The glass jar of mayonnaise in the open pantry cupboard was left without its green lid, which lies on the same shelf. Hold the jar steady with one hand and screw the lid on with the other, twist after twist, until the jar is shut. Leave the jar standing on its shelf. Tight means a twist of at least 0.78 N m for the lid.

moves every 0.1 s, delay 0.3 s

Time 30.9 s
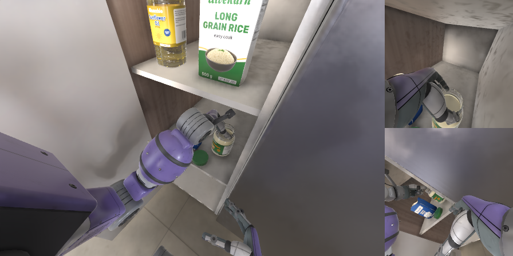C545 R519614274424516563565524572096t515488623i521606624m504606625r487607622e555592154 L531596342564576511518500402039t514491625i515418625m506455563r490458556e452602280

L499502499e498501499
Le499501499
hold
hold
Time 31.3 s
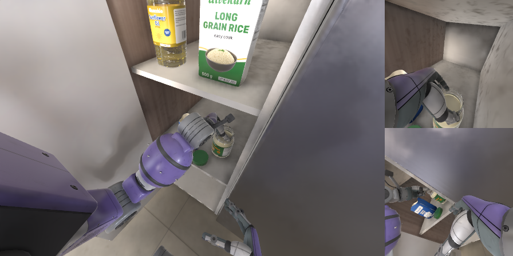C545 R519614274424516563565524572096t515488623i521606624m504606625r487607622e555592154 L531598342563576512518500402039t515491625i515418625m506455563r490458556e450603279

L501504499t502483498i501517498
L501505500t499500500i500501500
L500504499t499501500i500499500
L500503499t499502500i500499500
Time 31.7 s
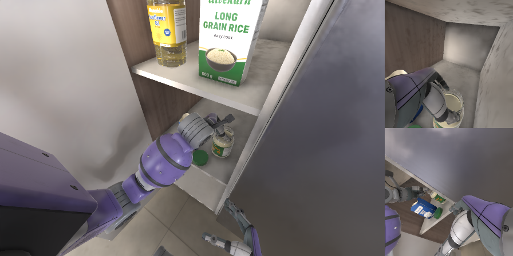C545 R519613274424516563565524572096t515488623i521606624m504606625r487607622e555592154 L531598342563576512518501402039t516491625i515418625m506455563r490458556e451603279

L501501499t500502500i500499500
Lt500503500i500499500
L500498500t500507500i500493500m500501504r500501503
L498496499500499500500t500511500i500487500m500502507r500501505
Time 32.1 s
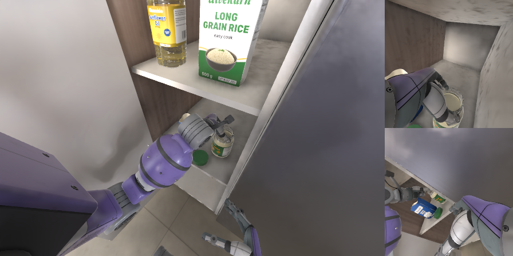C545 R519614274424516563565524572096t515488623i521606624m504606625r487607622e555592154 L531598342563576512518500402043t515493625i515414625m506455563r490458556e450603279

L492494496501494499500t500509500m500501508r500502506
L485494492502488499500i500495500m500500506r500501506
L481496485502483499500t500501500i500501500m500500505e501507479
L480500478502480498500m500500503r500500503e498507479
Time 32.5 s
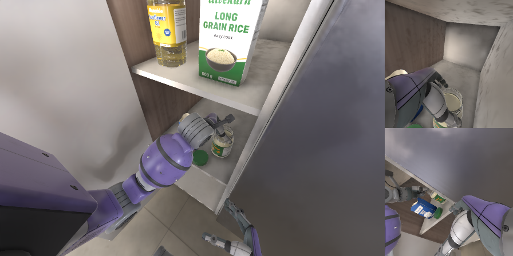C545 R519613274424516563565524572096t515488623i521606624m504606625r487607622e555592154 L529597341563576516524501403060t515504625i515401625m506457570r490460562e451603278

L481505472502478498500t500499500e495506478
L483511470501478497500e494505479
L484517472501478497500e493503478
L482524477501478497500e494504474
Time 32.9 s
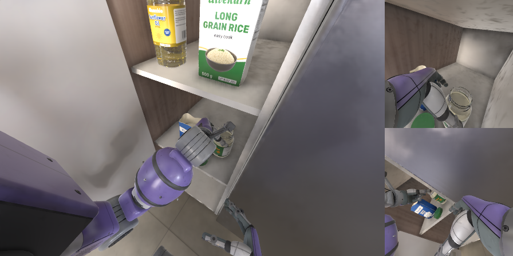C545 R519613274424516563565524572096t515488623i521606624m504606625r487607622e555592154 L521597333558574536550502414059t515504625i515403625m506457574r490460566e450606269

L479529486501478497500e494503472
L477532496501479498500e495502475
L479526505501484499500e496500485
L484519509501489499500e497500494
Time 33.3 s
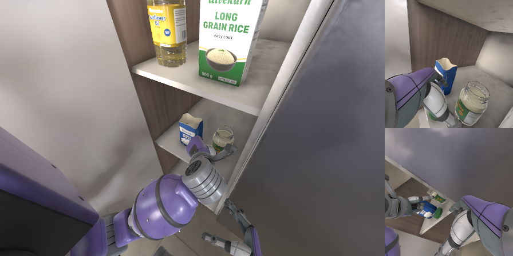C545 R519613274424516563565524572096t515488623i521606624m504606625r487607622e555592154 L514605326549571551572501431059t515503625i515403625m506457574r490460566e447608259

L490511507500494499500
L496505503500497500500
L499501501
hold
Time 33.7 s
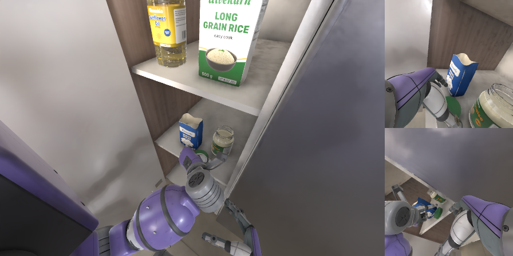C545 R519613274424516563565524572096t515488623i521606624m504606625r487607622e555592154 L506614328540569560583500445059t515503625i515403625m506457574r490460566e445608255

hold
hold
L503511503496500502500
L505521505492500505500t500499500i500503500
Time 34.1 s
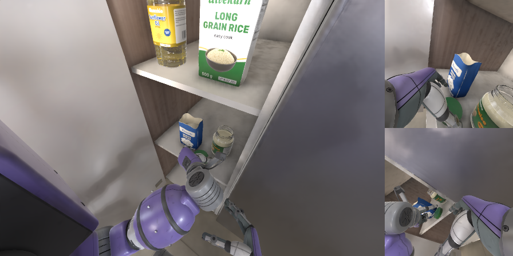C545 R519613274424516563565524572096t515488623i521606624m504606625r487607622e555592154 L506614329540569561584500445059t515503625i515403625m506457574r490460566e445608255

L505524507491500506500t500493500i500509500
L503519507492500506500t500490500i500512500
L502512504495500504500t500490500i500510500
L501506501t500493500i500505500
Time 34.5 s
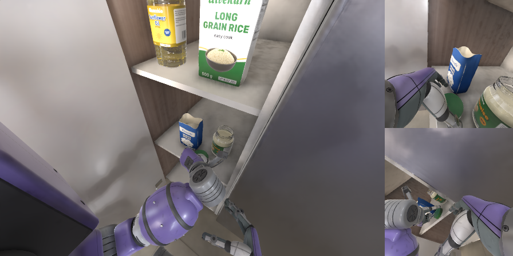C545 R519613274424516563565524572096t515488623i521606624m504606625r487607622e555592154 L508621330536576554584500445054t515501625i515407625m506457574r490460566e449608256

L500503500499500500500t499499500
Lt499492500i501511500m500500498r500500498
Lt499485500i501518499m500500497r500500497
Lt499484500m500500497
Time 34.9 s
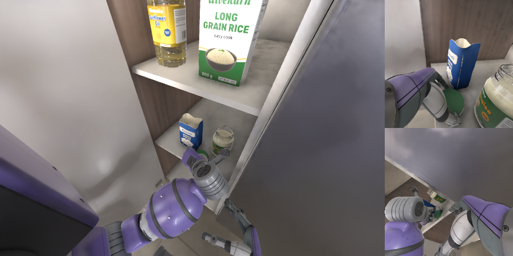C545 R519613274424516563565524572096t515488623i521606624m504606625r487607622e555592154 L508624331533579551584501445046t516495625i515413625m506457574r490460566e451608257

Lt499482499i501519498m500500497r500500497
Lm500500497r500500497
L500501499500501500500m500500497
L499494496501504503500m500500497r500500497e494499504
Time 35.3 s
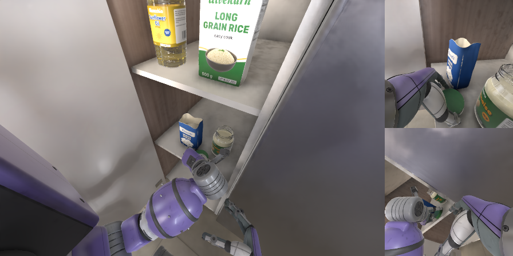C545 R519613274424516563565524572096t515488623i521606624m504606625r487607622e555592154 L508624331533580551584500445044t516495625i516414625m506456570r490460562e451608257

L497487493502506507500e492499506
Re509498502 L498487495m500500497r500499497e495499505
Re515497504
Re518497505 L500499500500501500500
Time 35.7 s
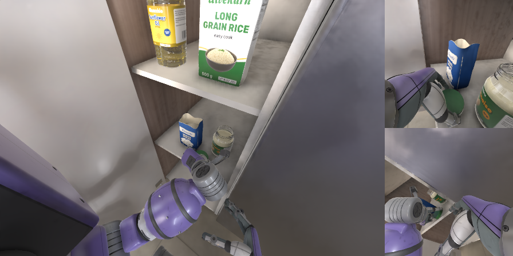C545 R519613274424516563565524572096t515488623i521606624m504606625r487607622e555592154 L507622330532580550581505441044t515495624i516415625m506456567r490460559e449608258

Re517497506 Lt501482499m500499498r500499499
Re518497507 L500500500500500500500
Re519496507
Re521496509 Lr500499499
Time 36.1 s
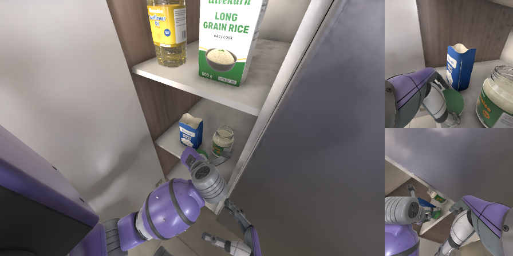C545 R519613274424516563565524572096t515488623i521606624m504606625r487607622e562591156 L507620329531581550580507440044t515495624i516415625m506456564r490459557e448608259

Re522495511
Re524494513
Re526492516
R496499506498501501500e521498521 L500492497500504503500
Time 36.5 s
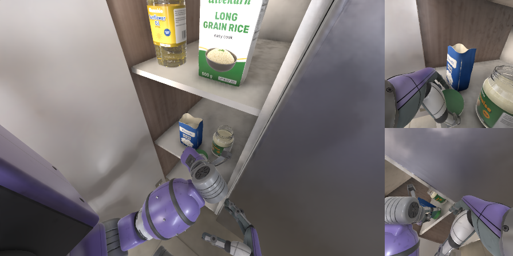C545 R519613274424516563565524572096t515488623i521606624m504606625r487607622e570589159 L507620329531581550580507440045t515495624i516415625m506455563r490457556e448608259

R487498515496504501500e507510528 L499477493501511509500t502482500i500518499
R478497527494507500500e490524536 L500465492500517513500
R474496537493510499500e474532543 L503461493498520513500e502498513
R476497542493513498500e461534546 L505464497496521511500e508499511
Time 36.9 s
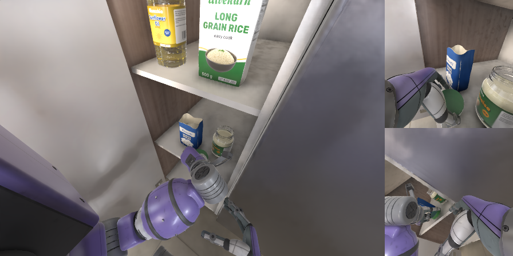C545 R516613278426518565568527569096t515488623i521606624m504606625r487607622e577589168 L507614327529583548573513433045t515495625i515415625m506455563r490457556e447607260

R482497545494516496500e452531546 L506465500494522508500
R490499545496518494500e449525543 L505468504492522506500
R498501542498519493500e451517537 L504471508490522503500
R504502538500520492500e456511533 L502474512490522500500
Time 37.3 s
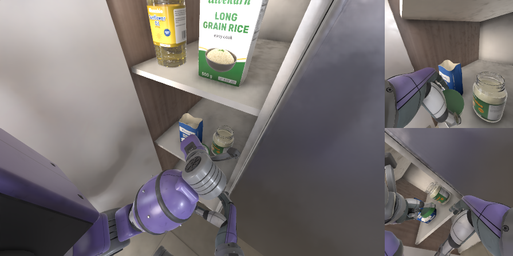C545 R508612294439526575579530554096t515488623i521606624m504606625r487607622e562603186 L509601326529589535550517415045t516495625i514415625m506455563r490457556e449606267

R508503535501520491500e460506531 L499475515490522497500
R511503531501519491500e465502529 L493479519490521494500e496490525
R513504528501518491500e470499528 L487481525491520491500e488489522
R514504526502518490500e477496533 L480484533494518487500t500481499i502518499
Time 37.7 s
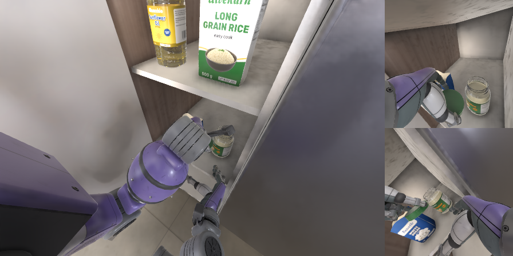C545 R510613312468532589594519527096t515488623i521606624m504606625r487607622e544608201 L510589330537593509517503402045t516495625i514415625m506455563r490457556e452603279

R514504524502518490500e489493538 L475488538498513485500
R513504520502516492500e495491538 L475492537501507485500
R510503515501512494500e497492529 L480496530503502489500
R506502509500507496500e498494519 L487498519504499493500
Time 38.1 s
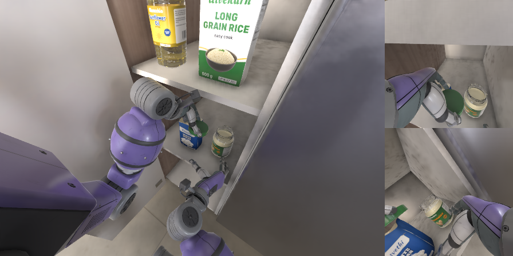C545 R516615322493532594600506505096t515488623i521606624m504606625r487607622e535607214 L503583341551586494496495400045t516495625i515415625m506455563r490457556e445600285

R503501504500504498500e502496512 L494500509
R501500501e505498507 L499500503
Re506498505
hold
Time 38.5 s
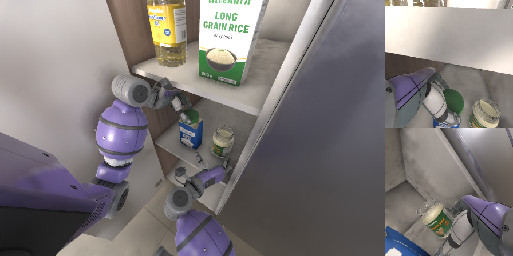C545 R520615327507531595600500492096t515488623i521606624m504606625r487607622e534604224 L497581351560580496494500400045t516495625i515415626m506455563r490457556e442600284

hold
hold
R507500504498497498500e514498506
R514499509496495496500e526494511 L500500500
